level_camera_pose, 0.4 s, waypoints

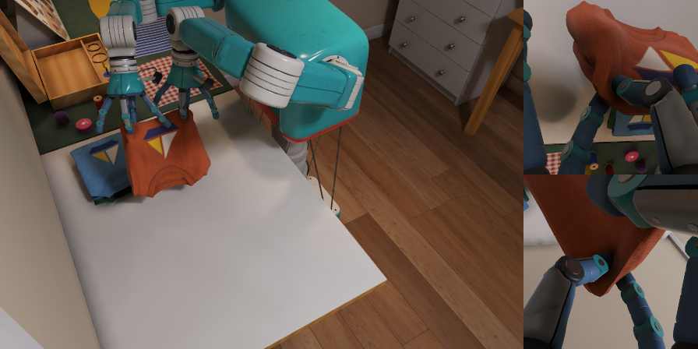R -301 725 762, 6 84 -54, 3 -55 -84, 4, tips 0 -6 124, 84 0 118, 0 11 125, -75 0 122. L -184 726 817, -10 96 -25, -3 -26 -97, 3, tips 0 9 124, 75 0 122, 0 -7 124, -75 0 122. Base. Camera 982, 0 76 65, 100 0 0
R425681441506584446503445416004t500500500i500500500m500500500r500500500 L454681454490596475497474403003t500500500i500500500m500500500r500500500 B500500500

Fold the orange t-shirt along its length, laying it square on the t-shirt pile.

R422681439509581443505442419000t500514492i501500500m500480488 L451681453494595470501470405000t500487493i499500500m500518488
